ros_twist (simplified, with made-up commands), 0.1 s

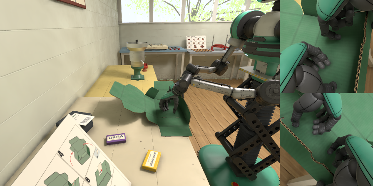R 481 -34 27, -1 0 -100, 97 23 -1, 40, tips 11 10 119, 15 87 120, 6 43 74, -10 40 66, -21 39 59. L 530 59 19, -4 5 -100, -64 77 7, 37, tips 15 -21 124, 21 -73 126, 4 -73 125, -12 -73 122, -27 -75 109. Base. Camera 703 855 470, 0 -92 -40, -100 1 -1

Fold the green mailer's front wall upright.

right_twist: {linear: {x: -0.008, y: -0.003, z: -0.062}, angular: {x: 0.00, y: 0.00, z: 0.00}}
right_gripper: {position: 0.038}
right_thumb: {thumb_x: 0.009, thumb_y: -0.005, thumb_z: 0.002}
right_index: {index_x: 0.000, index_y: 0.000, index_z: 0.000}
right_middle: {middle_x: 0.000, middle_y: 0.000, middle_z: 0.000}
right_ring: {ring_x: 0.000, ring_y: 0.000, ring_z: 0.000}
right_little: {little_x: 0.000, little_y: 0.000, little_z: 0.000}
left_twist: {linear: {x: 0.000, y: 0.000, z: 0.000}, angular: {x: 0.00, y: 0.00, z: 0.00}}
left_gripper: {position: 0.035}
left_thumb: {thumb_x: 0.000, thumb_y: 0.000, thumb_z: 0.000}
left_index: {index_x: 0.000, index_y: 0.000, index_z: 0.000}
left_middle: {middle_x: 0.000, middle_y: 0.000, middle_z: 0.000}
left_ring: {ring_x: 0.000, ring_y: 0.000, ring_z: 0.000}
left_little: {little_x: 0.000, little_y: 0.000, little_z: 0.000}
cmd_vel: {linear: {x: 0.000, y: 0.000}, angular: {z: 0.00}}
